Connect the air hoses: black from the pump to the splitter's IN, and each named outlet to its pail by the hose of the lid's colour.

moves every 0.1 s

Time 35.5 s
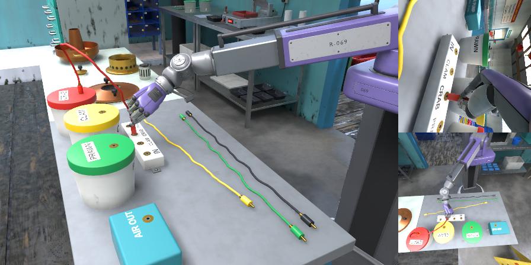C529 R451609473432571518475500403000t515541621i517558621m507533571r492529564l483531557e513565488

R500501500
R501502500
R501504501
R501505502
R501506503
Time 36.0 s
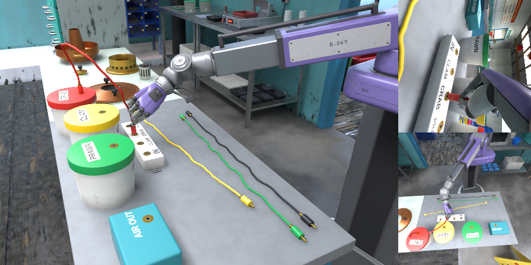C529 R451609473431571518475500403000t515541621i516558621m507533571r492529564l483531557e514565489

R501506502
hold
R500505501
hold
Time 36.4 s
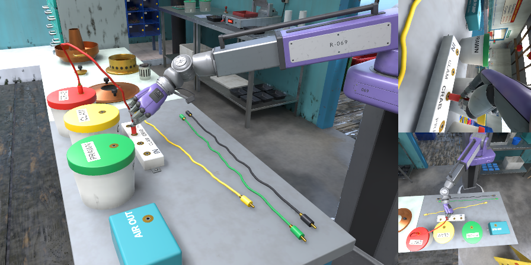C529 R451610473431571517475500403000t513541621i516558621m507533571r492529564l483531557e514566489

hold
hold
R499505502
R499506502
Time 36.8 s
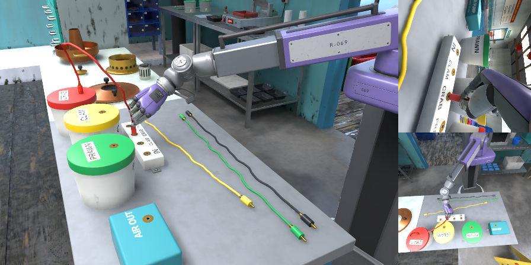C529 R451610473431571517475500403000t512541621i516557621m507533571r492529564l483531557e514566489

R499508502
R499510502
R498511502
R498513502
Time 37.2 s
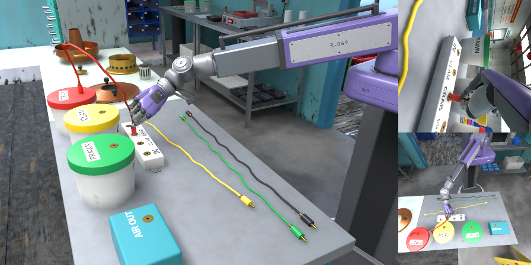C529 R452611473431570517475499403000t510541621i516557621m507533571r492529564l483531557e514567489

R497513503
R497514503
hold
hold
R498507502t508526486i505472487m500500501r499500500l500500501
